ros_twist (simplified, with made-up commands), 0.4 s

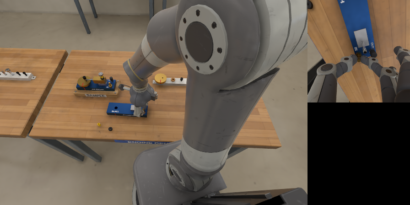R 380 84 68, 0 0 -100, 78 -62 0, 5, tips 0 -15 175, 30 94 176, 0 14 178, -30 95 177. Base. Camera 6 137 720, 51 -15 -85, -28 -96 0

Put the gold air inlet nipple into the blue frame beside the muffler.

twist: {linear: {x: -0.001, y: 0.000, z: -0.001}, angular: {x: 0.00, y: 0.00, z: -1.34}}
gripper: {position: 0.000}
thumb: {thumb_x: 0.000, thumb_y: 0.000, thumb_z: 0.000}
index: {index_x: 0.000, index_y: 0.000, index_z: 0.000}
middle: {middle_x: 0.000, middle_y: 0.000, middle_z: 0.000}
ring: {ring_x: 0.000, ring_y: 0.000, ring_z: 0.000}
cmd_vel: {linear: {x: 0.000, y: 0.000}, angular: {z: 0.000}}
